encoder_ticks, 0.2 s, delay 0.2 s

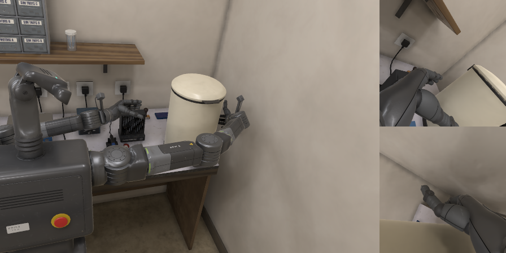R joints 109 89 -105 40 144 -52 37, 463 -780 939, 78 54 -32, 37 -81 -46, 7, tips 95 67 76, 21 88 125, 4 89 125, -12 90 122, -33 115 95. L joints 83 -15 -80 76 10 -29 147, 452 -394 1007, -18 -98 -10, -98 18 0, 96, tips 15 12 123, 21 -106 124, 4 -106 125, -13 -107 122, -28 -104 102. Torso joints 183. Camera -642 -104 1683, 75 -38 -54, -35 -92 15
3293,3061,856,2501,3687,1460,2464,7,95,67,76,21,88,125,4,89,125,-12,90,122,-33,115,95,2989,1878,1140,2918,2156,1719,3716,96,15,12,123,21,-106,124,4,-106,125,-13,-107,122,-28,-104,102,183

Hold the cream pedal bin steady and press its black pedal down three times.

3296,3065,859,2506,3679,1460,2468,8,94,66,76,21,88,125,4,89,125,-12,90,121,-33,115,94,2991,1878,1141,2920,2159,1717,3715,96,15,12,123,21,-106,124,4,-106,125,-13,-107,122,-28,-104,102,183
